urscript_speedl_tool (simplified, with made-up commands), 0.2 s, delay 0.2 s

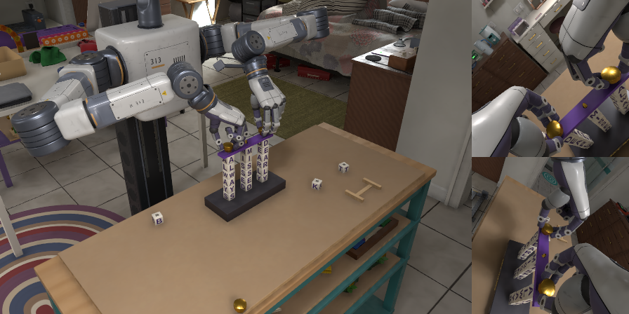R -27 548 932, -1 100 0, 94 1 34, 20, tips 15 28 124, 24 62 125, 6 63 126, -10 40 63, -21 39 57. L 69 548 1017, 0 100 1, -51 -1 86, 20, tips 15 -28 124, 24 -63 126, 6 -63 125, -10 -40 63, -21 -39 57. Base. Camera 1564, -1 53 85, 100 1 0

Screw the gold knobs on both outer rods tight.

right: speedl(in_tool([-0.006, 0.002, 0.000, 0.00, 0.00, 1.71]), a=5)
right: rq_move(243)
right: set_thumb([0.000, 0.005, -0.005])
right: set_index([0.000, -0.007, -0.005])
right: set_middle([0.000, 0.000, 0.000])
right: set_ring([0.000, -0.001, -0.007])
right: set_little([-0.001, 0.001, -0.007])
left: speedl(in_tool([0.005, 0.001, 0.002, -0.02, 0.00, 1.72]), a=5)
left: rq_move(242)
left: set_thumb([0.000, -0.014, -0.007])
left: set_index([-0.005, 0.007, -0.002])
left: set_middle([0.000, 0.000, 0.000])
left: set_ring([0.000, 0.000, -0.006])
left: set_little([-0.003, 0.001, -0.008])
set_base([0.000, 0.000, 0.00])
